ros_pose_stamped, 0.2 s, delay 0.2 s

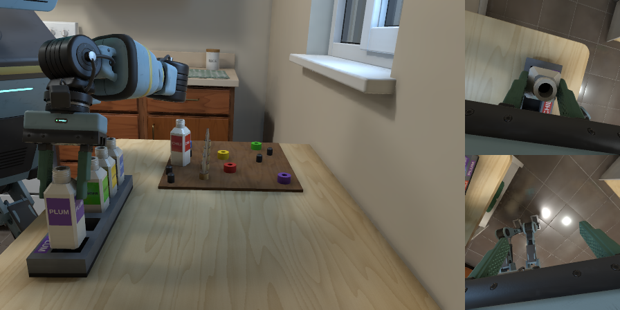R 358 -279 1041, 0 0 -100, 0 -100 0, 110. L 551 -57 909, 24 -30 -93, -76 -65 1, 43. Base. Camera 1062 -317 1153, -56 76 -32, 80 60 4
right_pose: {position: {x: 0.3578, y: -0.2793, z: 1.0411}, orientation: {x: -1.000, y: 0.000, z: 0.000, w: 0.000}}
right_gripper: {position: 0.1100}
left_pose: {position: {x: 0.5510, y: -0.0571, z: 0.9087}, orientation: {x: 0.890, y: -0.412, z: 0.173, w: 0.086}}
left_gripper: {position: 0.0433}
base: {forward: 0.0000, left: 0.0000, turn_left: 0.000}

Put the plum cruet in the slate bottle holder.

right_pose: {position: {x: 0.3579, y: -0.2792, z: 1.0411}, orientation: {x: -1.000, y: 0.000, z: 0.000, w: 0.000}}
left_pose: {position: {x: 0.5528, y: -0.0554, z: 0.8840}, orientation: {x: 0.891, y: -0.409, z: 0.177, w: 0.084}}
left_gripper: {position: 0.0293}
